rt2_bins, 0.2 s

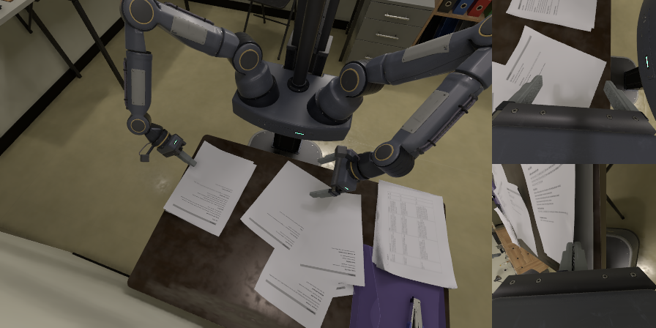R 417 -282 38, 6 70 -71, -6 -70 -71, 2. L 387 151 140, -1 -59 -81, -100 1 0, 110. Base. Camera 778 60 834, -46 -17 -87, -32 95 -1

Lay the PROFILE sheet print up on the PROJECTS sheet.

0 128 128 126 128 128 128 255 128 128 128 128 128 128 0 128 128 128
